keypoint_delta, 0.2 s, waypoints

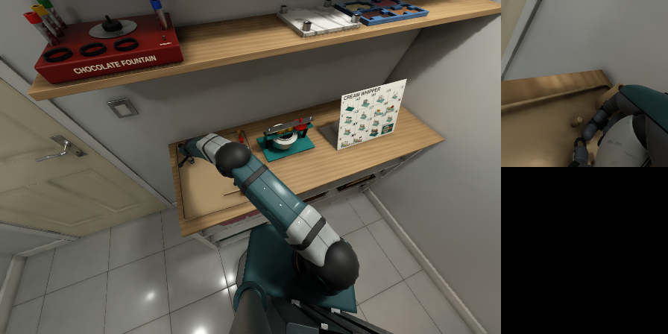R -344 782 531, 0 100 0, -71 0 71, 3, tips 18 33 106, 18 59 107, 6 43 65. Base. Head 10 58. Camera 782, 0 85 53, 100 0 0

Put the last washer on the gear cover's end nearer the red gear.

R499480500499500503505500497t500504498i501496498m500501498 B500500500 E501500
